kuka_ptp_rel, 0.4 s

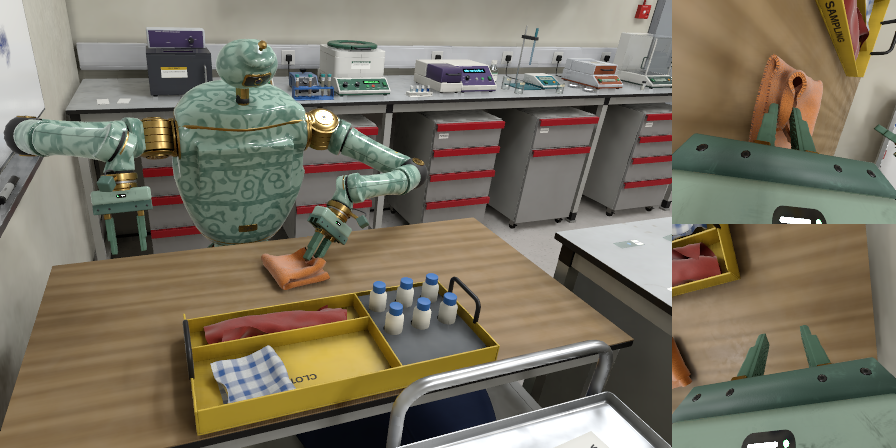R joints 135 67 -106 116 -121 96 20, 551 -324 941, 37 1 -93, -1 -100 -1, 45. L joints 76 53 -68 126 -134 59 71, 526 88 832, 40 -63 -67, 8 -70 71, 18. Torso joints 167. Base. Camera 1543 -263 1462, -83 34 -44, 35 93 5

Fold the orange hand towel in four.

L: PTP_REL {A1 0.30, A2 4.83, A3 1.16, A4 1.05, A5 4.88, A6 -0.20, A7 -4.16}
